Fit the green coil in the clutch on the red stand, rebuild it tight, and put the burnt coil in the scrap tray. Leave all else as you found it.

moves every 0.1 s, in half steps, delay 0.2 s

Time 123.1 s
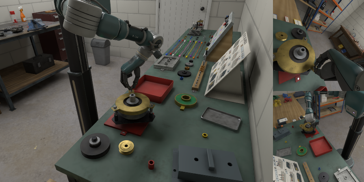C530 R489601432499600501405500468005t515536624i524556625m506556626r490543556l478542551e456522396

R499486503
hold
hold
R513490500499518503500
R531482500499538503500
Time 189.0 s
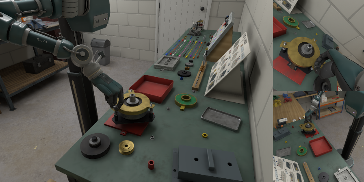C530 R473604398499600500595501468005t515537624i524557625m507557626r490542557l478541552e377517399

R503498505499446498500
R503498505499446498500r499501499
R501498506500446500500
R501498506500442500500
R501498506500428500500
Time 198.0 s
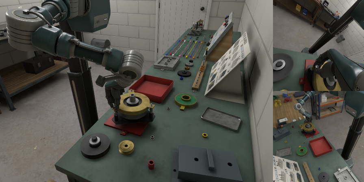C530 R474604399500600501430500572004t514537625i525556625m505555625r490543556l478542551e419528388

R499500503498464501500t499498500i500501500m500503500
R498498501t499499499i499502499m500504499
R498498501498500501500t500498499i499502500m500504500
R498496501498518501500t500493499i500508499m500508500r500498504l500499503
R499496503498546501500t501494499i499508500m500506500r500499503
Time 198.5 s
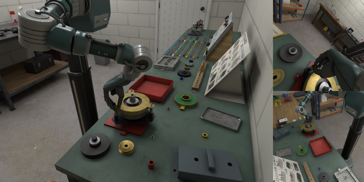C530 R474604399500600501404500527009t514534625i525558626m505558625r490543556l478542551e424528389

R498498501498578501500t501496500i499505500m501504500r500498507l501498506e475496499
R497500499500606500500t501500500i499501500r500499504
R497500499500622500500i500499500r499500504l500500503
R496498502500628500500r500500502l500500502
R497496504500628500500r500500502
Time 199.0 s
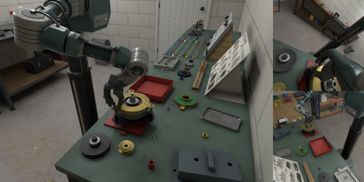C530 R474604399499600500427499568023t515528624i524566625m506565625r490541562l478539557e420528388

R499496503499630498500
R499498503499630498500r500500502l501500501
R499498503499628498500r500499501
R497498504500620500500r500499501
R497498504500606500500
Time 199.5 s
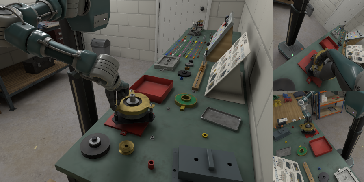C530 R474604399499600500528500596021t515529624i524565625m506565625r490541565l478539559e398524391

R497500504499594498500e439476525
R498500505499580498500
R498498505499566498500
R500496504500556500500
R501498506500552500500e484494508
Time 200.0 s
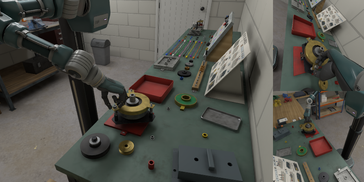C530 R473604398499600500592501538021t515529624i524565625m506565625r490540566l479539559e381517397

R501498506500552500500
R500498504500554500500
R500500504500556500500
R502500504500558500500
R502500504500558500500
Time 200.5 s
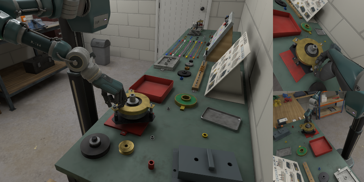C530 R473604399499600500600501493021t515529624i524565625m506565625r490540566l479539559e377515399

R501498502500562500500
R501498502500578500500
R501498502498594501500
R502500504498610501500
R502500504500620500500t500501500m500499500e611532459
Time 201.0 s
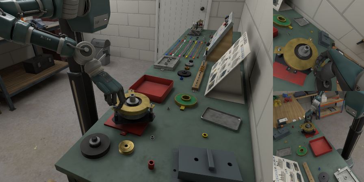C530 R473604399499600501581501442021t515529624i524565625m506565625r490540566l479539559e380518398

R502500504500628500500t500505500i500496500m500495500
R502498499499628503500
R499502503500616504500t500505500i500495500m500495500
R500500504500598504500t500505500i500495500m500495500e581516492
R496502506501564502500t500502500i500495500m500495500
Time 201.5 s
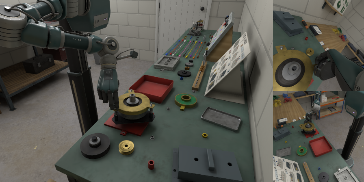C530 R474603399501600500493500400014t515532624i524562625m506561625r490540566l479539559e406526389

R497502504501530502500t500499500i500495500m500499500
R497504504i500495500m500500499
Rt500506498i499499499m500497498
R500500504500500500500t501512497i499498499m499495498r500500498l500500498
Rt501511497i499497498m499494498r500500497
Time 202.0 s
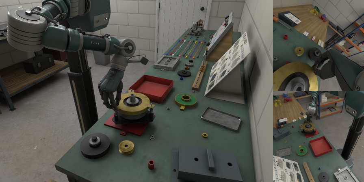C530 R474604399500600500448500415009t515533625i524556626m507558626r490540566l479539559e417528388

Rt501510497i499495498l501500497
R497500504500490500500m500493497r500500497
R497500504500462500500r500500497l501501498
R497498504500430500500l500500498
R497498504502400499500t500510497r500500497l500500498
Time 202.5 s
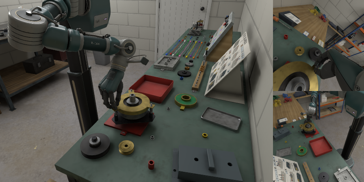C530 R474604399500600500449500414006t515536624i524556625m506558625r490540563l479539556e417528388

R497498504501382497500t500511497m500493497l500500498
R497498504499374498500t500512496i499494498r500501497l500501498
R500498504499374498500t500514496m499492497l500501498
R500498504499384498500
R500498504499394498500m499491496r499501499l500501499
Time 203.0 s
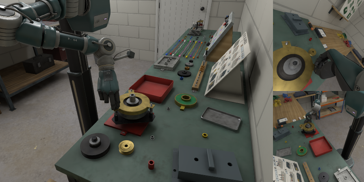C530 R473604399500600501530501404006t516536624i524557625m507557625r491540559l479540553e396523391

R499498503499410498500i498493498r499501499l500501499
R499498503501426497500t499513496e463488520
R499498503502440499500
R499498503502444499500t499513495r500502499
R499500503500444500500
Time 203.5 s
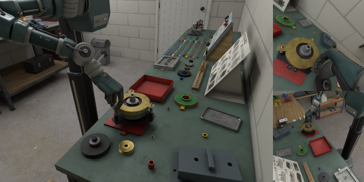C530 R473604399499600500592501460005t516536624i524556625m505558626r490542557l478542551e378517399

R501500502499446498500
R501500502499448498500
R501498502499448498500
R501498502500446500500i499496498
R501498502498442501500
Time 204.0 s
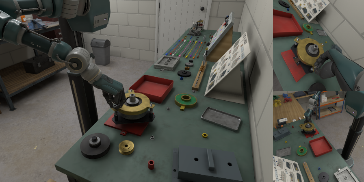C530 R473604399499600501600501505005t515536624i523555625m505557626r490543556l478542551e378515399

R501498502500428500500
R501498502500414500500
R501500502500400500500
R502500504500386500500
R502498504500374500500e596532469
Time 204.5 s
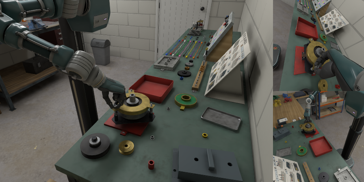C530 R473604399499600500582500558005t515536624i523556625m506557626r490543556l478542551e384519396

R502498504500370500500t498513495
R502498504498368501500
R502498504498370501500
R502498504498370501500
R500498504498370501500e579512497
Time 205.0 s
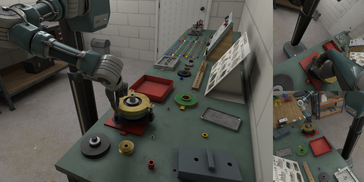C530 R473604398500600500492500600006t515535624i523556625m506557625r490543556l478542551e406526389

R501498506499376503500t499508498i500497499m500495498
R500498504497394504500t500501500i500499500m500499500
R500498504498424501500t500499500i500501500m500501500
R499498503498462501500t500498500i499501500m500503501e513494500
Ri499501499m500504500
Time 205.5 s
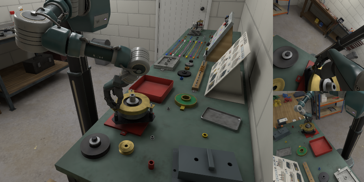C530 R474604399500600501410499543007t515535624i524557625m506556625r490543556l478542551e423529389

Rt500497500i499501499m500504500
R499498503498514501500t500496500i500505500m500506500r500499502l500499501
R499498503498542501500i500506500m500505500r500498506l500499503
R498498501497574499500r500499504l500499503
R497500499497604499500t500499500i500501500m501502500r500498506l501498506
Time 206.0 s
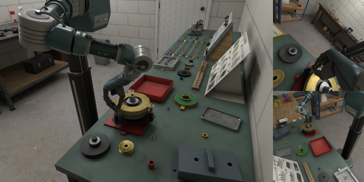C530 R474604399499600501405499530015t515531624i523561625m506561625r490543556l478542551e425528389

R496498500500620500500r500499505l500499503
R496498502502628499500l500500503
R497498504500628500500r500500502l500500502
R499498503500628500500r500500501
R499498503500628500500
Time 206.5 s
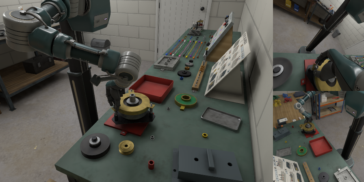C530 R474604399499600500461500592021t515529624i523565625m507565625r490540565l478540557e413528389

R497498504499630498500l501500501
R497496504499622498500
R498496505499608498500
R500498504499594498500e441474525
R498500505499582498500
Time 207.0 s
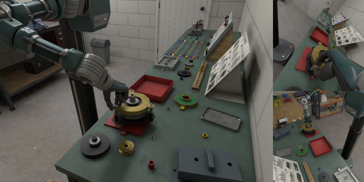C530 R473604398499600500564501577021t515529624i523564625m507565625r490540566l479539559e389521394

R500498504499568498500
R498498505500556500500
R501498506500552500500e486494507
R500498504500552500500
R500498504500554500500
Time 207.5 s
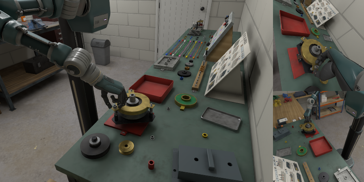C530 R473604398499600500598501520021t515529624i523564625m507565625r490540566l479539559e379515398

R498500505500556500500
R500500504500556500500
R502500504500558500500
R502500504500562500500
R503498501500576500500
